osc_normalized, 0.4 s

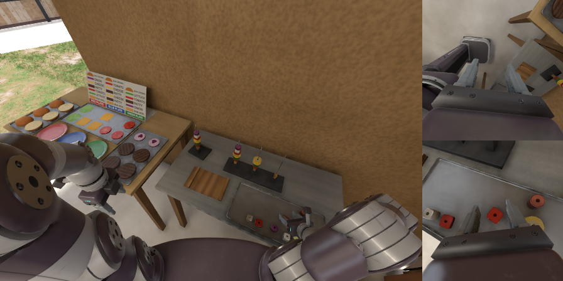R 313 -372 56, 70 9 -71, 14 -99 1, 58. L 244 310 382, 0 0 -100, 100 -9 0, 60. Base. Camera 20 0 908, 68 1 -73, 1 -100 0

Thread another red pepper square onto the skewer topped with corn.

[0.002, 0.002, -0.169, 0.004, 0.001, -0.018, -0.23, 0.000, -0.002, 0.001, 0.000, 0.000, 0.000, -0.28, 0.000, 0.000, 0.000]
